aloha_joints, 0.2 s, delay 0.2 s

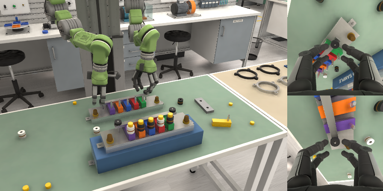R joints -26 -14 71 39 36 -125 69, 465 -43 84, 0 -15 -99, 100 1 0, 34, tips 19 -25 147, 18 25 147, -18 25 147, -18 -25 146. L joints 0 -26 51 87 55 -133 -81, 437 176 99, 11 -9 -99, 67 74 0, 33, tips 18 25 147, 18 -24 147, -18 -25 147, -18 25 146. Torso joints 770. Base. Camera 1433 -18 680, -84 16 -52, 19 98 0
[0.006, -0.448, 0.889, 1.511, 0.959, -2.329, -1.417, 0.27, 0.018, 0.025, 0.147, 0.018, -0.024, 0.147, -0.018, -0.025, 0.147, -0.018, 0.025, 0.146, -0.462, -0.238, 1.240, 0.689, 0.631, -2.183, 1.199, 0.27, 0.019, -0.025, 0.147, 0.018, 0.025, 0.147, -0.018, 0.025, 0.147, -0.018, -0.025, 0.146, 0.770, 0.000, 0.000, 0.000]

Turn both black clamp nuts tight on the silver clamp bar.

[-0.045, -0.531, 1.005, 1.452, 0.755, -2.221, -0.597, 0.27, 0.018, 0.025, 0.147, 0.018, -0.025, 0.147, -0.018, -0.025, 0.147, -0.018, 0.024, 0.146, -0.465, -0.289, 1.147, 0.914, 0.580, -2.101, 0.248, 0.27, 0.019, -0.025, 0.146, 0.018, 0.024, 0.146, -0.018, 0.025, 0.147, -0.018, -0.024, 0.146, 0.770, 0.000, 0.000, 0.000]
